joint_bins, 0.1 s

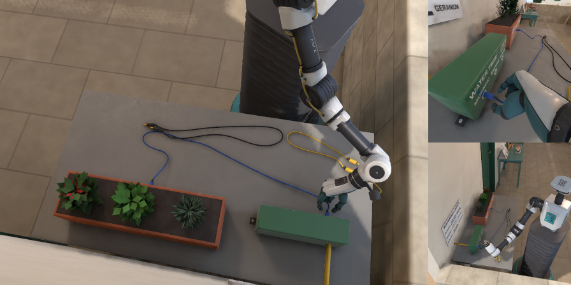R joints 31 9 47 -38 -95 157, 471 -471 856, 28 -47 -84, -86 -51 0, 16, tips 15 25 124, 15 68 125, 6 44 72, -10 41 64, -21 39 59. Torso joints 429. Base. Camera 351 -862 2075, -26 24 -93, 75 66 -4

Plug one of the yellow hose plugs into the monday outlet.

125 127 136 128 124 126 43 128 128 128 128 128 128 128 128 128 128 128 129 128 128 128 128 128 128 128
